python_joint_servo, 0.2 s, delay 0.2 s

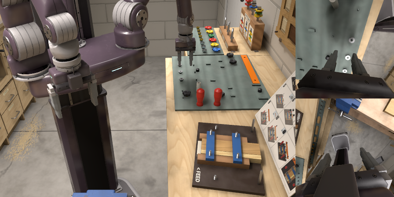R joints -11 -3 23 124 0 37 11, 320 -138 1162, 0 0 -100, 0 -100 0, 94. L joints 108 42 27 99 4 13 33, -49 535 949, 1 1 -100, -58 -82 -1, 44. Torso joints 861. Base. Camera 1030 -325 1630, -73 43 -54, 53 85 -4
right.servo_j([-0.186, -0.059, 0.393, 2.166, 0.001, 0.643, 0.185])
right.gripper.move(0.094)
left.servo_j([1.887, 0.728, 0.466, 1.720, 0.069, 0.225, 0.573])
left.gripper.move(0.044)
torso.move(0.861)
base.move(0.000, 0.000, 0.000)

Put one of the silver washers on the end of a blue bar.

right.servo_j([-0.187, -0.059, 0.393, 2.165, -0.001, 0.643, 0.187])
left.servo_j([1.996, 0.792, 0.436, 1.632, 0.020, 0.272, 0.521])
